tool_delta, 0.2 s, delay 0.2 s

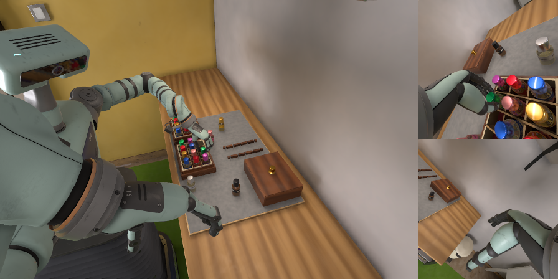R -63 266 137, 0 100 0, 96 0 27, 81, tips 13 -10 103, 18 89 104, 3 90 105. L -67 598 661, 1 100 0, -93 0 38, 19, tips 12 -23 105, 18 -56 105, 3 -53 106. Base. Camera 685, -4 64 77, 100 7 0

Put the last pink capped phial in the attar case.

R500500500 L483503477500500501510t500504500i500496500m500493500 B500500500
